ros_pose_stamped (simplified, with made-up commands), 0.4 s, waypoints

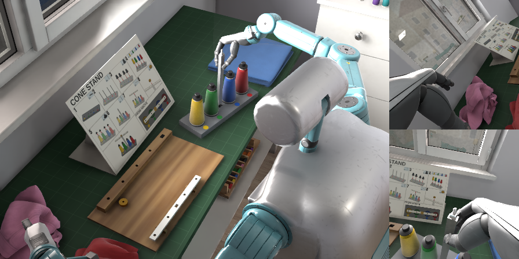R 623 -446 942, 6 50 -86, 99 -12 0, 6, tips 16 35 124, 24 57 125, 7 57 125. L 515 459 996, 34 -14 -93, -88 31 -36, 96, tips 15 12 123, 21 -106 124, 4 -106 125. Base. Camera -173 812 2034, 43 -59 -69, -81 -59 0
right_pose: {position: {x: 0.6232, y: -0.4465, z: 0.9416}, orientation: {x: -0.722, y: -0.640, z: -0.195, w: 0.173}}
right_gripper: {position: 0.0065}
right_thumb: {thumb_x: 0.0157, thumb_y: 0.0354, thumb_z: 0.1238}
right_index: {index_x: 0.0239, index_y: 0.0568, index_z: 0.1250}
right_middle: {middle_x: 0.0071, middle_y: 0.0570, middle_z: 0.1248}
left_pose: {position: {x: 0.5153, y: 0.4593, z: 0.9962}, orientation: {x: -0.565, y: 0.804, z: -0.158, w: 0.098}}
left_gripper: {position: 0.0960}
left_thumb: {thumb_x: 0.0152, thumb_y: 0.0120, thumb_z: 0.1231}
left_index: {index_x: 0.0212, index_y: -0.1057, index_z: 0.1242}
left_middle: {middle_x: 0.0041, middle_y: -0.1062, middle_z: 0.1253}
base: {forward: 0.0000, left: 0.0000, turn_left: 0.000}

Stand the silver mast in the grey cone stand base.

right_pose: {position: {x: 0.6221, y: -0.4485, z: 0.9380}, orientation: {x: -0.729, y: -0.634, z: -0.193, w: 0.172}}
right_gripper: {position: 0.0000}
right_thumb: {thumb_x: 0.0186, thumb_y: 0.0564, thumb_z: 0.1158}
right_index: {index_x: 0.0219, index_y: 0.0471, index_z: 0.1214}
right_middle: {middle_x: 0.0060, middle_y: 0.0472, middle_z: 0.1202}
left_pose: {position: {x: 0.5152, y: 0.4593, z: 0.9961}, orientation: {x: -0.565, y: 0.804, z: -0.158, w: 0.098}}
